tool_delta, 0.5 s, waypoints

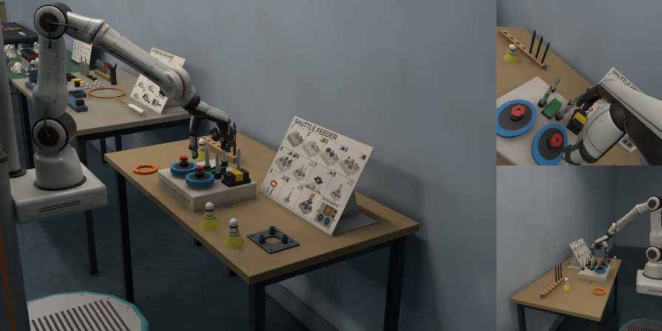R -130 688 2032, 2 100 1, 80 -2 59, 102, tips 21 5 177, 34 128 178, 9 128 178, -14 57 94, -30 55 84. Base. Camera 875, 0 35 94, 100 0 0

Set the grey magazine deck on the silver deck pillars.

R364469532501498568501t500500500i500500500m500500500r500501499l500500500 B500500500
